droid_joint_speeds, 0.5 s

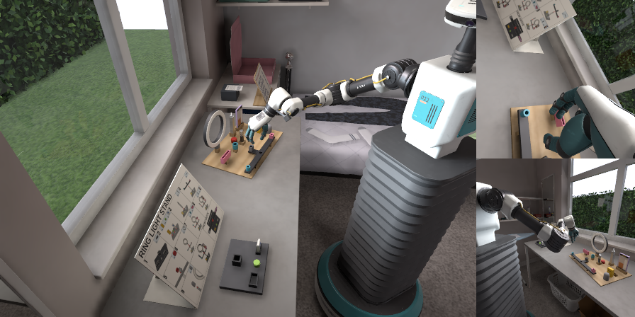R joints 0 55 108 37 -67 16, 455 -482 194, 0 -16 -99, 100 -4 0, 33, tips 15 23 124, 23 71 126, 6 71 125, -10 40 66, -21 39 59. Torso joints 451. Base. Camera 988 531 1002, -31 -72 -63, -90 42 -4

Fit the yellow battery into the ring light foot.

[-0.54, 0.47, -0.31, -0.04, 0.55, 0.66, 0.65, 0.000, 0.000, 0.000, 0.000, 0.000, 0.000, 0.000, 0.000, 0.000, 0.000, 0.000, 0.000, 0.000, 0.000, 0.000, 0.000, 0.000, 0.000, 0.000]
